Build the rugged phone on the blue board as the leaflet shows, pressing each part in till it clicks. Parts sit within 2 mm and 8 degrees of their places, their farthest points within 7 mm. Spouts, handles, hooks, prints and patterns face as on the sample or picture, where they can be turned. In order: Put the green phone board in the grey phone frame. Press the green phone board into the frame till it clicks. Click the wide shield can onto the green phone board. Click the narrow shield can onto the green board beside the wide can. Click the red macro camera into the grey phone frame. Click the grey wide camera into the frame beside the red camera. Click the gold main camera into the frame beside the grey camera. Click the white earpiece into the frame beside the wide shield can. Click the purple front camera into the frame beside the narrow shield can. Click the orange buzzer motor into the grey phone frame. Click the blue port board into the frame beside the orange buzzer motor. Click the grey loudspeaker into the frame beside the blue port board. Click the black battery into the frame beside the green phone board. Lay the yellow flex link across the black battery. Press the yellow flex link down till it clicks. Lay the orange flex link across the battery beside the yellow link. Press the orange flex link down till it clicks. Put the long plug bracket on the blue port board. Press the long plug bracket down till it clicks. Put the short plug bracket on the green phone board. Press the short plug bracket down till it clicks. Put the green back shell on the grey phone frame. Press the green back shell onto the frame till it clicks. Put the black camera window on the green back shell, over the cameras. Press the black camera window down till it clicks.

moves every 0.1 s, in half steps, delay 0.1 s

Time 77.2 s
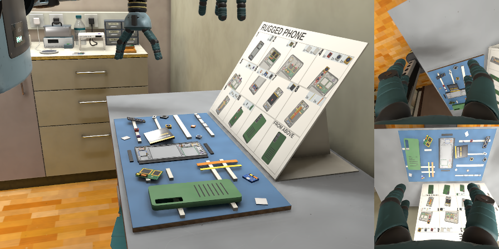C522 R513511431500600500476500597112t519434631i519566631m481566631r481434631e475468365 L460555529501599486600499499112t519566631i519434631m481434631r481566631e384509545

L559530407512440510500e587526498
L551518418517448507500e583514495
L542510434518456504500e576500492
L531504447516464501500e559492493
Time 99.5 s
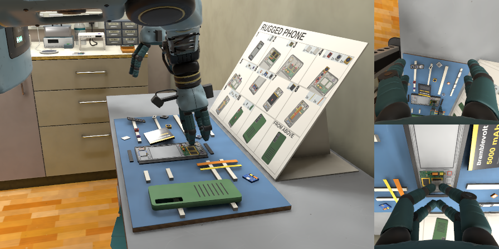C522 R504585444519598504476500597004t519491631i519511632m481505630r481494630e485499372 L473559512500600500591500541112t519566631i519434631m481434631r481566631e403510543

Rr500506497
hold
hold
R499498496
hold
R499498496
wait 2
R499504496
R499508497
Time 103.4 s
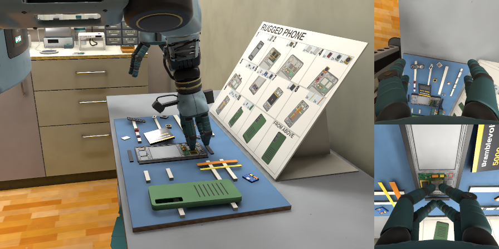C522 R504588444518598505476500597004t518491631i519511631m481505630r481494630e485502372 L472559512500600500591500541112t519566631i519434631m481434631r481566631e403510543

R497498495t500499499i500498499m500507500r500494500 Lt500489500i500511500m500511500r500489500
R499496496t500496501i500502500m500511502r500491502 Lt500489499i500511499m500511499r500489499
R497494495t500496501m500509502 L496498492500504500500t500489498i500511500m500511500r500489500
R497490497m500505501 L492498485500508500500t500489492i500511494m500511494r500489494
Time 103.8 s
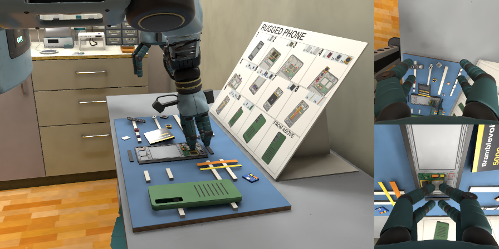C522 R505588444518598505476500597007t518489631i519512631m481512630r481488630e485501372 L473559512500600500591500541083t519549631i519450631m481450631r481550631e403510543

R497482497t500499500r500498500 L487498469498518499500t500484485i500512488m500512488r500488488
R498474499r500501500 L482500450496530499500t500485483i500517482m500517482r500483482
R500458494t500499500i500501500r500499500 L475500427494544498500t500488487i500514485m500514485r500486485
R500438485500498500500r500500501 L467504404494558498500t500492492i500511489m500510489r500489489
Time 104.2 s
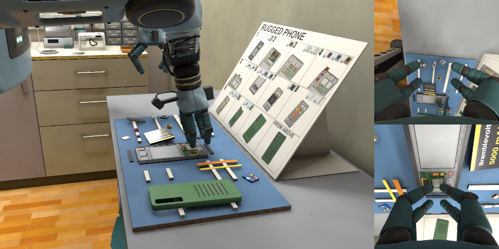C522 R504585443519598505476500597010t518487631i519513631m481515631r481485631e485500371 L471559507500600499595500531047t519530615i519467618m481467618r481533618e403510543

R502422467500494500500r500499500 L460514387492568499500t500492496i500508493m500508493r500492493
R504416447500490500500r500501500 L457532377492574499500t500490498i500508496m500508496r500492496
R508424423500484500500m500499500 L460544382491570501500t500494499i500509498m500509498r500491498
R510444396500480500500 L463552398491562501500t500495500i500506499m500506499r500494499
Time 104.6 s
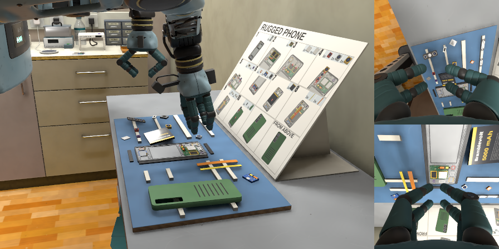C522 R505573438519598505473500596012t518486631i519514631m481515631r481485631e485494365 L465562490500600495600500495025t519519609i519478610m481477610r481522610e407512542

R512466376500474500500e482476379 L469552413493552502500t500497500i500505500m500505500r500495500
R512484361497472501500 L472552422493546502500t500498500i500502499m500502499r500498499
R513494353497470501500 L473552425493544502500t500495496i500508495m500508495r500492495
R513498351497470501500 L475552427495544503500t500498499i500503499m500503499r500497499
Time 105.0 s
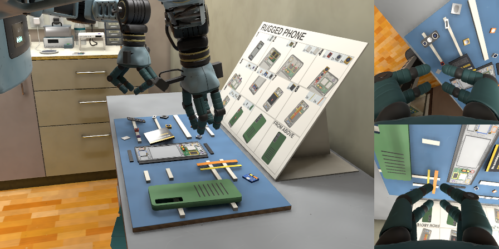C522 R507568420518598508460500592012t518486631i519514631m481514631r481486631e483490347 L461571476497600492594500466016t519515609i519483609m481483609r481517609e413517540

R514500349500470500500 L474552431495542503500t500496498i500507497m500507497r500493497
R514502349500470500500 L474550435495540503500t500502502i500498502m500499502r500502502
R513502351500470500500 L479548441496536501500m500498502
R512502357498470499500e419522397 L479548447496532501500
